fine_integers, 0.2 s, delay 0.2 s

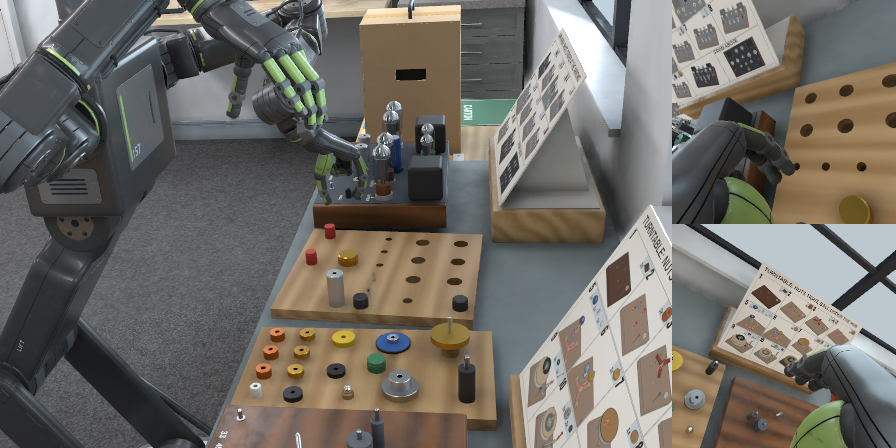R 422 -339 452, 0 0 -100, 97 -26 0, 96, tips 15 -12 123, 21 106 124, 4 106 125, -13 107 122, -28 104 102. L 423 104 150, 1 -1 -100, -88 -48 0, 42, tips 15 -18 124, 24 -75 125, 6 -76 125, -10 -40 66, -21 -39 59. Base. Camera 650 -1253 735, -16 89 -42, 99 14 -7
42209,-33870,45234,-24913,-19112,40,9600,1496,-1203,12307,2111,10564,12424,395,10633,12532,-1254,10668,12163,-2815,10436,10223,42332,10357,15018,27050,-15954,147,4231,1452,-1804,12430,2365,-7501,12518,627,-7568,12508,-989,-4039,6567,-2137,-3904,5941,0,0,0

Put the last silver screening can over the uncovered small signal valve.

42204,-33865,45241,-24915,-19118,47,9600,1492,-1200,12307,2112,10562,12425,393,10631,12533,-1256,10666,12164,-2816,10434,10224,42649,546,12505,26613,-16708,117,4241,1449,-1739,12428,2365,-7496,12521,597,-7571,12511,-992,-4040,6546,-2092,-3911,5920,-1,0,1
